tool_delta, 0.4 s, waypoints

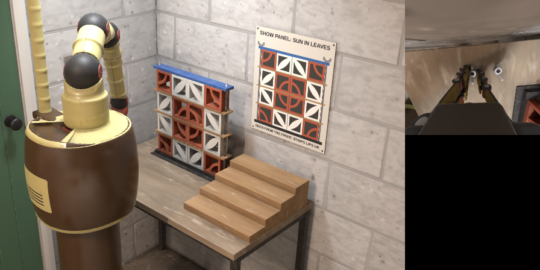R -373 1234 2473, 1 100 0, 72 -1 69, 18. Base. Camera 1255, 0 41 91, 100 -1 0

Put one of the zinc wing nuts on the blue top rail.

R491521351501500474491 B500500500
